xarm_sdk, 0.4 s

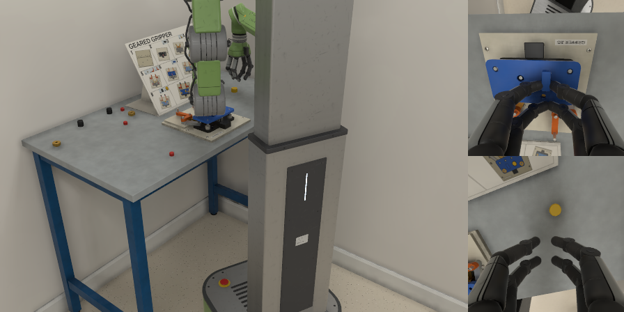R 548 -149 92, 0 1 -100, 20 -98 -1, 16, tips 19 -16 147, 18 16 146, -18 16 146, -18 -16 147. L 339 97 68, 4 -6 -100, -41 91 -7, 7, tips 19 11 145, 18 -12 146, -18 -1 143, -18 9 144. Base. Camera -1185 742 776, 79 -39 -48, -45 -89 -1
right.set_servo_cartesian([548.5, -148.6, 91.8, -179.6, 0.2, 11.3])
right.set_gripper_position(111)
right.move_thumb(18.5, -16.3, 146.6)
right.move_index(18.4, 16.1, 146.4)
right.move_middle(-18.4, 16.2, 146.4)
right.move_ring(-18.4, -16.2, 146.6)
left.set_servo_cartesian([338.8, 97.4, 68.0, -176.2, 0.6, -155.4])
left.set_gripper_position(49)
left.move_thumb(18.9, 11.3, 145.5)
left.move_index(18.4, -12.0, 145.9)
left.move_middle(-18.4, -0.8, 143.4)
left.move_ring(-18.4, 8.7, 144.0)
base.move(0.0, 0.0, 0.0)

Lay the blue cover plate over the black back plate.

right.set_gripper_position(110)
right.move_thumb(18.5, -16.0, 147.0)
right.move_index(18.4, 16.9, 146.4)
right.move_middle(-18.4, 16.0, 146.4)
right.move_ring(-18.4, -16.5, 146.7)
left.set_servo_cartesian([338.7, 97.5, 52.8, -176.1, 0.6, -155.4])
left.set_gripper_position(0)
left.move_thumb(18.7, -14.2, 131.1)
left.move_index(19.4, 24.9, 121.9)
left.move_middle(-18.4, 27.9, 121.8)
left.move_ring(-18.4, -23.0, 123.5)
base.move(0.1, 0.2, 0.0)
